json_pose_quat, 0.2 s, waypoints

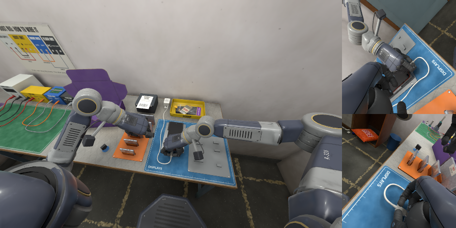R 329 45 16, -14 5 -99, -5 100 6, 1, tips 18 35 106, 19 56 108, 7 45 63, -10 43 56, -22 42 51. L 349 172 128, 20 0 -98, 0 100 0, 18, tips 17 -24 107, 17 -70 108, 7 -43 75, -9 -40 66, -22 -39 60. Base. Camera 111 13 555, 66 10 -74, 15 -99 0
{"right": {"position": [0.329, 0.045, 0.016], "rotation": [0.070, 0.026, -0.997, -0.028], "gripper": 0.001, "thumb": [0.018, 0.035, 0.106], "index": [0.019, 0.056, 0.108], "middle": [0.007, 0.045, 0.063], "ring": [-0.010, 0.043, 0.056], "little": [-0.022, 0.042, 0.051]}, "left": {"position": [0.349, 0.172, 0.128], "rotation": [0.103, 0.001, 0.995, 0.002], "gripper": 0.018, "thumb": [0.017, -0.024, 0.107], "index": [0.017, -0.070, 0.108], "middle": [0.007, -0.043, 0.075], "ring": [-0.009, -0.040, 0.066], "little": [-0.022, -0.039, 0.060]}, "base": [0.000, 0.000, 0.000]}

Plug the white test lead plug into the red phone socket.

{"right": {"position": [0.332, 0.045, 0.014], "gripper": 0.000, "thumb": [0.018, 0.040, 0.103], "index": [0.020, 0.050, 0.104], "ring": [-0.010, 0.042, 0.056], "little": [-0.021, 0.041, 0.052]}, "left": {"thumb": [0.016, -0.024, 0.107], "little": [-0.021, -0.039, 0.059]}}
